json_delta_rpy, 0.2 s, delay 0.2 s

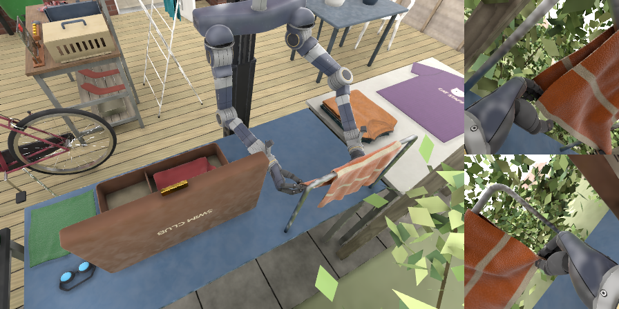R 702 -144 984, 69 72 -7, 72 -69 -7, 0, tips 15 42 125, 21 52 126, 4 50 125, -12 47 122, -28 49 110. L 744 108 953, 35 -94 0, -94 -35 0, 60, tips 15 -9 124, 21 -84 126, 4 -84 126, -13 -84 122, -27 -87 110. Base. Camera 1014 -620 1806, -54 29 -79, 44 90 2

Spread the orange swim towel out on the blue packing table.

{"left": {"position": {"x": -0.2, "y": -9.4, "z": 0.0}}}
